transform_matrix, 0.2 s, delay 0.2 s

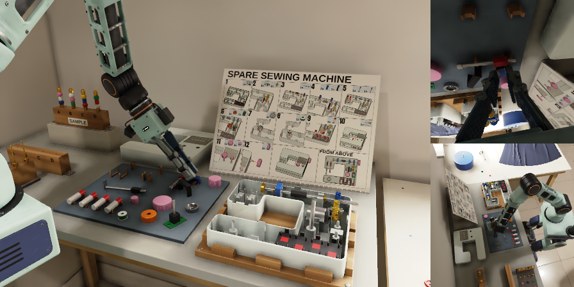R 517 13 45, 25 -52 -82, 89 45 -1, 17. Base. Camera -104 -544 449, 74 56 -37, 60 -80 -2
matrix: -0.378 0.892 0.249 0.517 0.727 0.452 -0.516 0.013 -0.573 -0.014 -0.819 0.045; gripper: 0.017
base: 0.000 0.000 0.000

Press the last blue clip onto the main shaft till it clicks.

matrix: -0.378 0.892 0.248 0.517 0.733 0.453 -0.508 0.013 -0.566 -0.010 -0.825 0.043; gripper: 0.000
